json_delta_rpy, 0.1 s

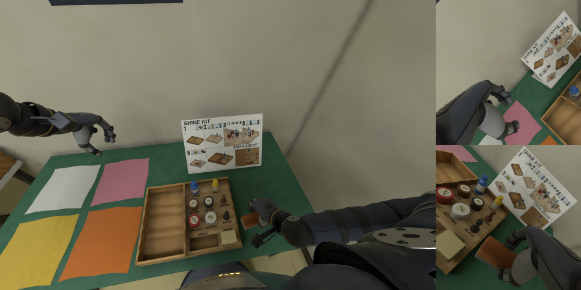R 279 -204 123, 0 0 -100, 99 14 1, 39, tips 15 18 124, 23 72 126, 6 72 125, -10 43 56, -22 42 51. L 486 245 422, 0 0 -100, -94 34 0, 36, tips 15 -21 125, 24 -72 125, 6 -72 126, -10 -40 66, -21 -39 59. Base. Head -12 49. Camera 126 -17 760, 65 -14 -75, -21 -98 0

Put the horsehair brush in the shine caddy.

{"right": {"position": {"x": -3.6, "y": 17.0, "z": -0.3}, "rotation": {"roll": -0.5, "pitch": -0.4, "yaw": -1.6}, "grip": 0.25}}
